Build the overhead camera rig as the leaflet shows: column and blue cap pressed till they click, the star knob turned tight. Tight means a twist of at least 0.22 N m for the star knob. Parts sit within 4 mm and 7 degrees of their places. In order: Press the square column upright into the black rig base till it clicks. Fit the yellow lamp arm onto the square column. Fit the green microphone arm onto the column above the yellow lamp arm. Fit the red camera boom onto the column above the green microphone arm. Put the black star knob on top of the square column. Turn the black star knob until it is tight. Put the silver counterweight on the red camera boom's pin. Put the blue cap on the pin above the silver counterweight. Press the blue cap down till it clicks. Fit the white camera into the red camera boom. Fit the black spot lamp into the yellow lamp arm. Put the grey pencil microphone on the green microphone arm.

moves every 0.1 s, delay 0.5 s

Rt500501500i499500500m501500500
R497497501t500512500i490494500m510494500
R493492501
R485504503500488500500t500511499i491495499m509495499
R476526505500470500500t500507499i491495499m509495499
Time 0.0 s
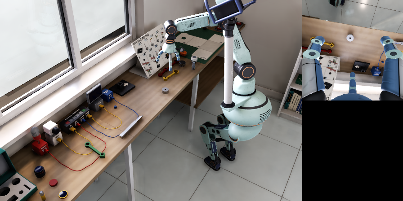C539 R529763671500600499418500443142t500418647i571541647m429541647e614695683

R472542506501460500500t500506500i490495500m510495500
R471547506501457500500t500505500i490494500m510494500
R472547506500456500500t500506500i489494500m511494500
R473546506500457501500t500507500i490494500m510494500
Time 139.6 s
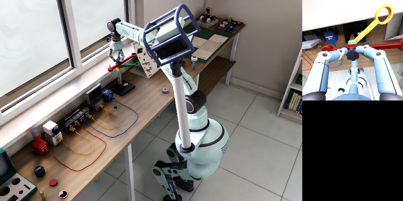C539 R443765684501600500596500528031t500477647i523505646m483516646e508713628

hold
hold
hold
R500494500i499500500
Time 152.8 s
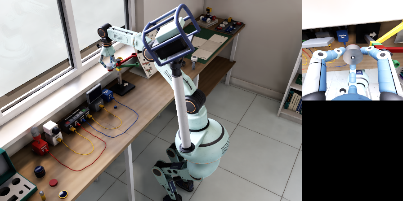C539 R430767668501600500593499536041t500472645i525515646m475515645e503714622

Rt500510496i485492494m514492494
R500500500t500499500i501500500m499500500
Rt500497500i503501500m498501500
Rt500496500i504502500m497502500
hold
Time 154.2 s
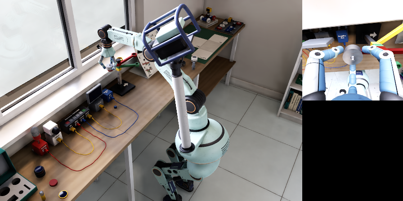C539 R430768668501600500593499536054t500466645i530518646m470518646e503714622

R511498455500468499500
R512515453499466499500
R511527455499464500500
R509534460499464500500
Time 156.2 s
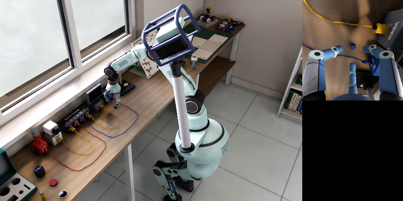C539 R438815633501600500443501582057t500464646i532519647m468518647e507705610

R499510501
R499516500t500504501i495497500m505497500
R499519500t500501499i498499499m502499499
R500517500t500512496i486492495m514492495
R500514500t500502499i498499499m502499499
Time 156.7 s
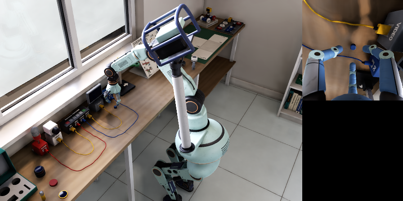C539 R438815633500600500443500582057t500464646i532519647m468518647e507705610

R500509500t500514496i484490493m516491493
R500506500t500497502i505503502m495503502
hold
Ri509505504
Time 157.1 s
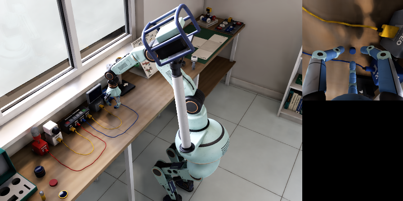C539 R438822633500600500443500582046t500468647i526516647m473515646e504707611

hold
hold
hold
Rt500505500i496498500m503498500
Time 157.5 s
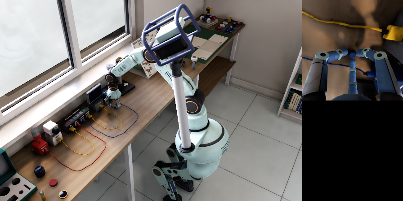C539 R438826633500600500443500582028t500476645i518510644m482511644e502709611

hold
Rt500505500i496497500m504498500
Rt500505500i496497500m504498500
Rt500505500i496497500
Rt500505500i496498500m504498500
Rt500505500i495498500m504498500
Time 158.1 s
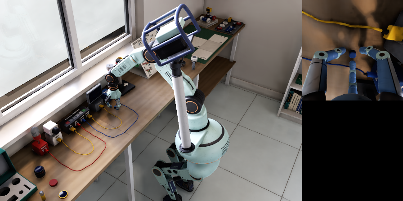C539 R438826633500600500443500582040t500472647i524514647m475514646e502709611

Rt500505500i495498500m504498500
Rt500505500i496498500m504498500
Rt500505500i495497500m504498500
Rt500501500i499499500m500499500
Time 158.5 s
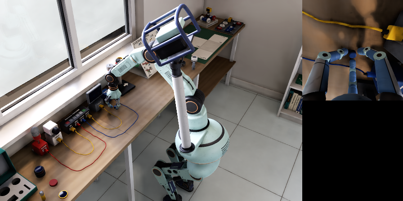C539 R438826633500600500443500582028t500479647i519511647m480512646e502709611

Rt500504498i494496497m505497498
Rt500507496i489494494m510494495
Rt500510495i487492492m513493493
Ri488493493
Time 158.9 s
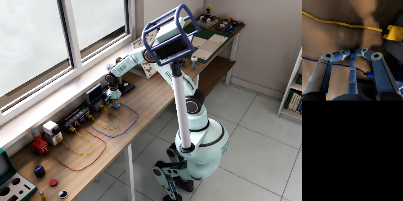C539 R438826633500600500443500582018t500485647i514509647m484510646e502709611

hold
Rm511494494
hold
hold
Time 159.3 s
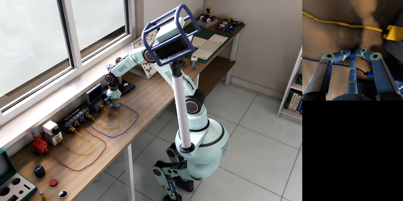C539 R438826633500600500443500582016t500486647i513508647m485509647e502709611

R500486500
R500471500500501500500
R500456500500504500500
R500447500500507500500
R500441500500509500500
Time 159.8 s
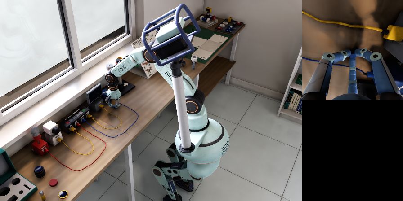C539 R438826633500600500443500582015t500487646i513507646m485509646e502709611

R500442501500509500500
R500443505500509500500
R500444510500510499500
R498447518500510499500
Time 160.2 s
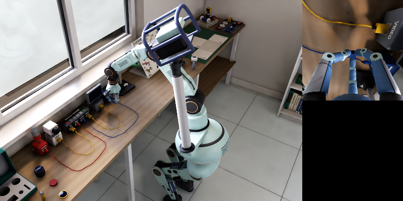C539 R438811633500600500447500585015t500487646i513507646m485509646e507705610

R497450526500509500500
R497456536500509500500
R497462543500510499500
R496468548500510499500
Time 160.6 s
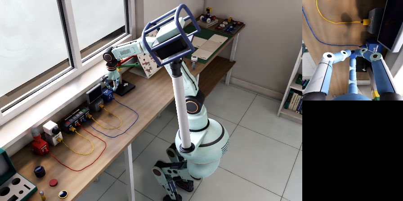C539 R438786635499600500459499591015t500487646i513507646m485509646e516698607

R495474550500509500500
R496485545500508500500
R497496536501506500500
R498505522501504500500
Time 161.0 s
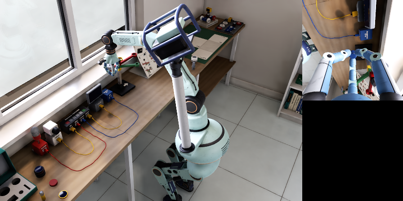C539 R437764647499600500472500596015t500487646i513507646m485509646e516699609

R499509511501503500500i488495494
R499506504
hold
hold
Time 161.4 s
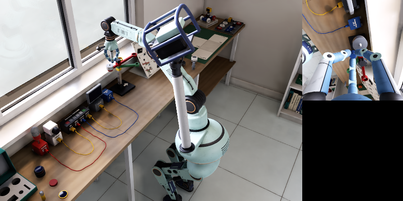C539 R435754667499600499485501599015t500487646i513507646m485509646e508708620

hold
hold
R497501498500500499500
R494502496
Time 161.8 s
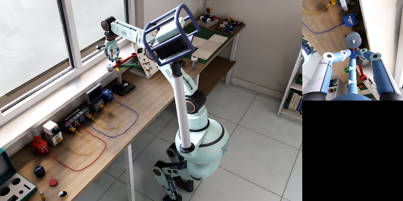C539 R435757671499600500489500599015t500487646i513508646m485509646e506712623

R491503494500500498500
R490503493500500498500
R491504494500500498500
R493503495
R496503497
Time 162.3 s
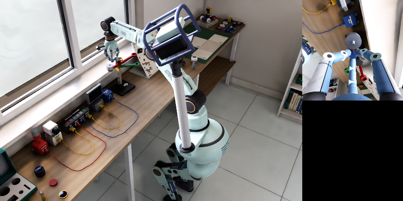C539 R434757671500600500489500599015t500487646i513508646m485509646e505712623

R499503499t500508496m512495494
hold
hold
hold
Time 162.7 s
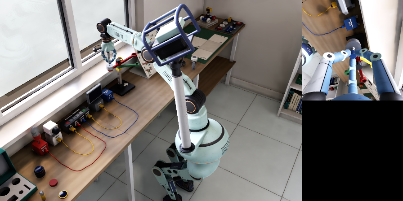C539 R430759668503600501489500599015t500487646i513508646m485509646e500717623

hold
R500500501
R500502501
R500503500
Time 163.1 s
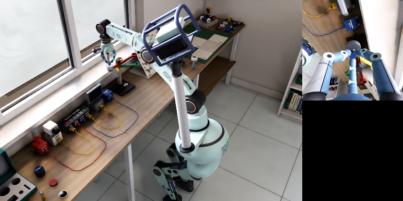C539 R430759667503600500489500599015t500487646i513508646m485509646e500717623

R500503500
R500504500
R500504500
R500504500
R500503500
hold
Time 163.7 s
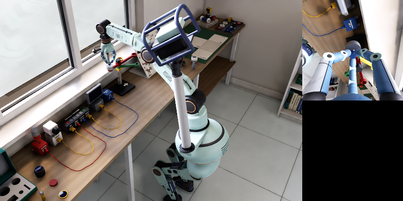C539 R430760668503600500489500599015t500487646i513508646m485509646e500717623

hold
Rt500506497i491495495m509496495
Rt500502499i497498499m503498499
Rt500499500i501501500m499500500
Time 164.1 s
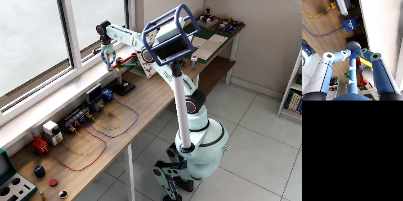C539 R430762668503600500489500599015t500487646i513508646m485509646e500717623

R500499500t500497500i503502500m497502500
Rt500496500m497502500
hold
Rt500497500i502501500m500499500
Rt500498500m501499500
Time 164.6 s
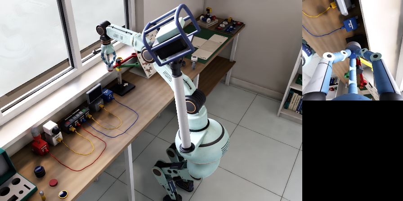C539 R430762668503600500489500599016t500486646i513508647m484509646e500716623

hold
R500496500t500499500
R500493500
R500492500
R500493500
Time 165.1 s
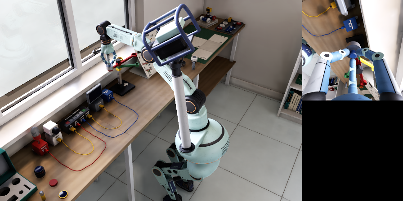C539 R430762668503600500489500599023t500482646i516510647m482511646e500716623

hold
hold
R500500500
hold
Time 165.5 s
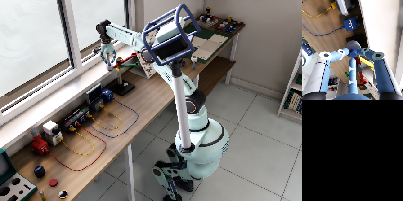C539 R430760668503600500489500599024t500480646i517510647m483510646e500717623

Rt500504500i496497500m504498500
hold
Rt500504500i496497500m504498500
Rt500504500i495497500m504498500
Rt500504500i495497500m504498500
Rt500504500i495497500m504498500
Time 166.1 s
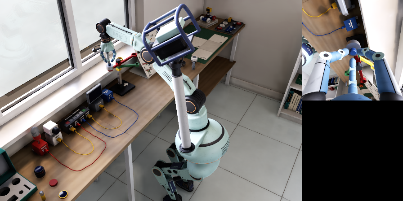C539 R430758668503600500489500599024t500480646i517510647m483510646e500718623

Rt500504500i495497499m504497500
Rt500504500i495497499m504497500
Rt500504500i495497500m504497500
Rt500504500m505497500
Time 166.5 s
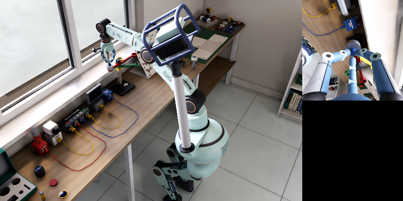C539 R430759668503600500489500599013t500486646i512507647m487508647e500718623

Rt500505500m505498500
Rt500503498i495497497m505498497
Rt500505498i493496496m507496496
R500502500t500505497m507496496
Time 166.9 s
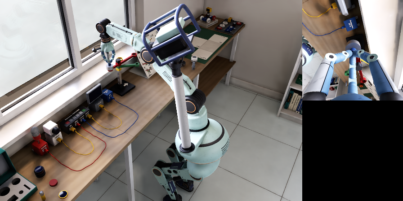C539 R430759668503600500489500599002t500490646i507504646m491505647e500718623

R500504500
R500505500
R501506500
R500508500
R500511500499500499500
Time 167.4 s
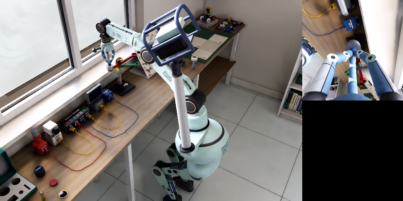C539 R430759668503600500489500599000t500492647i506503648m493504647e500718623

R500513500m506497497
R500514500
R500516500
R499501501500500500500t500504498i493497497
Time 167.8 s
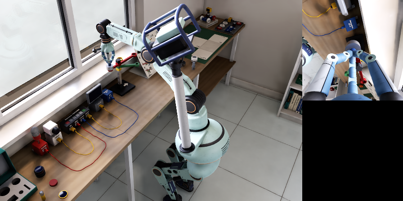C539 R430759668502600501489500599000t500492647i506503647m493503647e500717623

R499501501499500499500
Ri494497497
Rm506497497
hold
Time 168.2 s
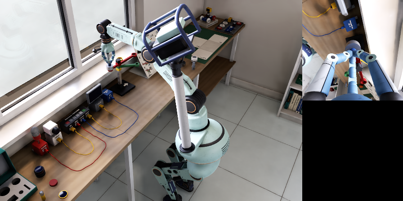C539 R430760668502600501489499599000t500492647i506503647m494503647e501716623

hold
R501499500500500499500m505497497
R502487500t500499499i498500498m501499498
R505475503500501499500t500484501i513508501m487507501
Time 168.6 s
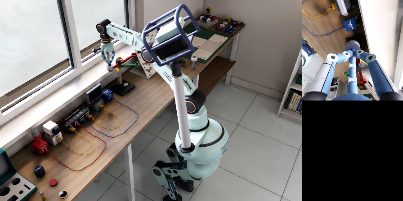C539 R430759668502600500489500599000t500492647i506503647m493504647e500717623

R522477512500506500500t500469500i527516500m473515500
R541488522500512500500t500468500i530517500m471517500
R552500526500514500500
R552513528500515500500t500491499
R551520528500515500500
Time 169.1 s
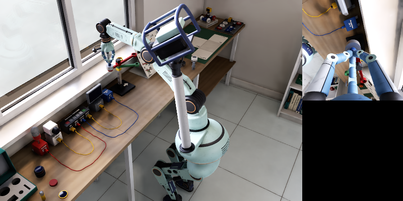C539 R430757668503600500489500599000t500492647i506503647m493504647e499718624

R551521527500514500500t500501500i501501500m499501500
R552521527501515500500t500501500
R551521527501515500500
R550521527501514500500
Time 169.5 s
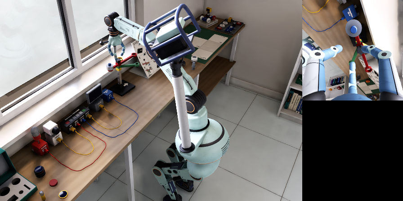C539 R445752676503600500503500600061t500460647i533519647m467518647e510709624

R551521528501514500500
R552521527500515500500
R552522527500515499500
R551522527501515499500
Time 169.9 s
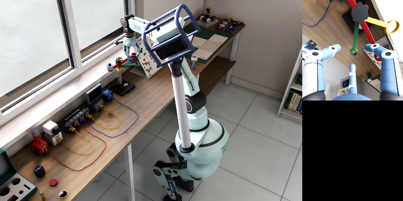C539 R468761688502600499526500596069t500458647i537521647m463521647e523700623

R551522527501515500500
R550521527501514500500
R551521527501514499500
R551521527501515499500
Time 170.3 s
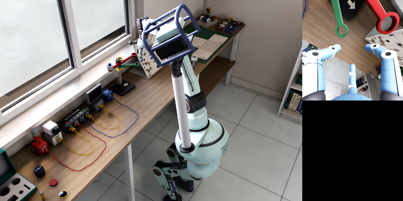C539 R490770700501600499547501588069t500458647i537521647m463521647e531698625

R550521527501514500500
R543518523501512500500
R532514517501509499500
R521509511500506499500
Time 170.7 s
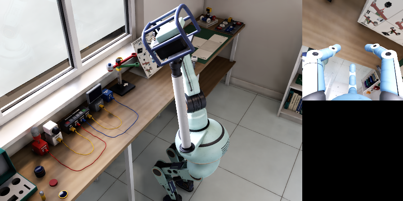C539 R513780712501600499566500575069t500458647i537521647m463521647e536699631

R513505506500504499500
R506502503
hold
hold
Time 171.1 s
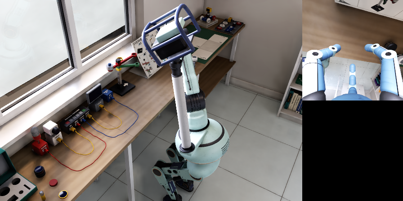C539 R534789723500600500580500560069t500458647i537521647m463521647e542703640

hold
B501498500
B502494500
B503487500
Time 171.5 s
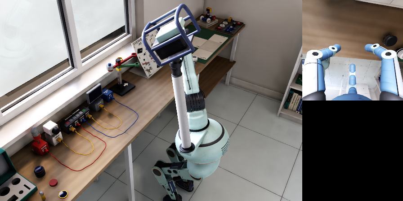C539 R541791726501600500584499554069t500458647i537521647m463521647e544705643

R500501501 B505480500
B507475500
B508471499
B508468499
B509467500
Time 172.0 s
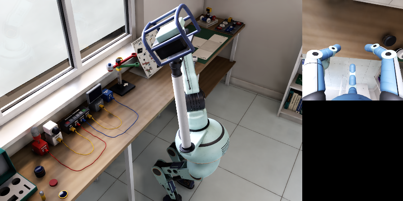C539 R541791727502600500584499555069t500458647i537521647m463521647e544705644

B509467500
B508468500
B508471500
B506476500
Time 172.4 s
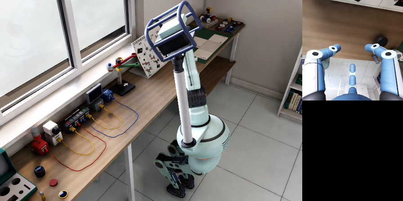C539 R545791737502600500584499554069t500458647i537521647m463521647e548705654

B505482499
B503488499
hold
hold
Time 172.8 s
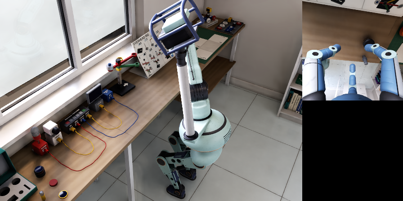C539 R550791752502600500584499554069t500458647i537521647m463521647e553705669

hold
hold
hold
hold
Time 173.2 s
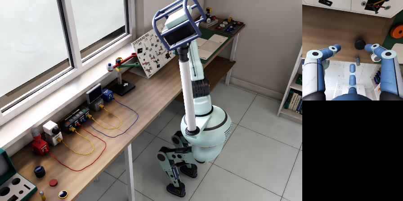C539 R553792760502600500584499554069t500458647i537521647m463521647e556705677

hold
R512503507
R527506515
R541510522
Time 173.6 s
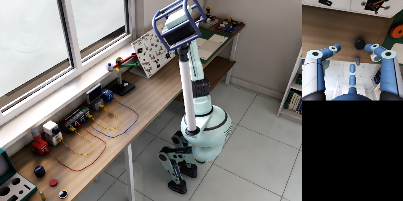C539 R553791760502600500584499554069t500458647i537521647m463521647e556705677

R549512526500500501500
R553513529
R552514528
R543515523501500500500
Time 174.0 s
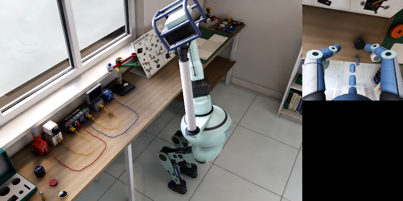C539 R555792761502600500584499554069t500458647i537521647m463521647e556706678

R531515517
R516514509
R505512503
R500507500
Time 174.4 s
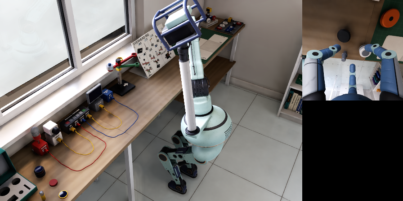C539 R575797772500600499584500554069t500458647i537521647m463521647e565714689

hold
hold
hold
hold
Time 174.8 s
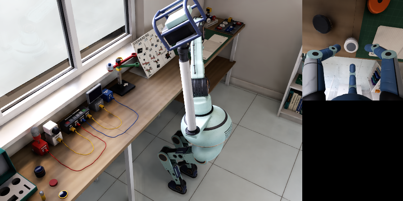C539 R589803780500600500584500554069t500458647i537521647m463521647e573723696

R499506497
R499513494500501500500
R499520495
R499525498
R500524500
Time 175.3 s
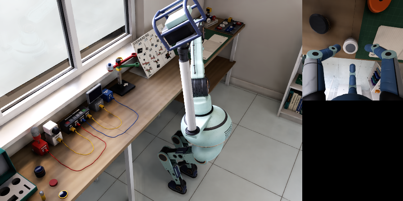C539 R589805780500600500584500554069t500458647i537521647m463521647e573723697

R500519500
R500513499
R500508500
hold
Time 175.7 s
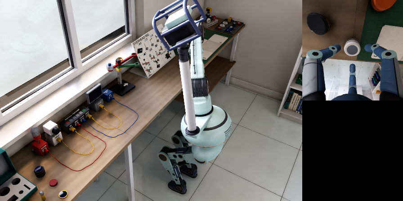C539 R589810778500600500584500554069t500458647i537521647m463521647e573723696

hold
hold
hold
hold
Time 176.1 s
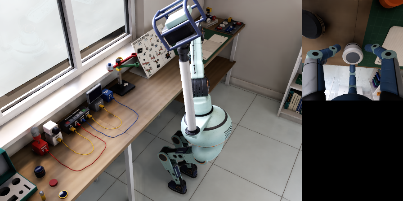C539 R589819778500600500584500553069t500458647i537521647m463521647e573726698

Rt500505500i496497500m505498500
hold
Rt500505500i495497500m505497500
Rt500505500i495497500m505497500
Rt500505500i495497500m505497500
Rt500505500i495497500m505497500
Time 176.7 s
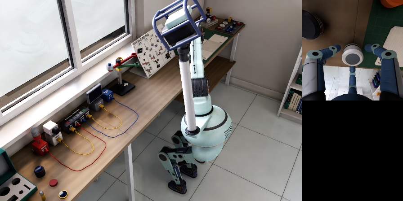C539 R589819778500600500584500554069t500458647i537521647m463521647e573726698

Rt500505500i495497500m505497500
Rt500505500i495497500m505497500
Rt500505499i493496498m507496498
Rt500513495i483490493m517490493
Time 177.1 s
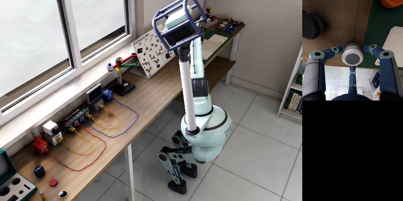C539 R589819778500600500584500554057t500464647i532518647m468518647e573726698

R500501500t500521491i474485486m526484486
Rt500522490i472484485m528484485
hold
Rt500521491i474485486
hold
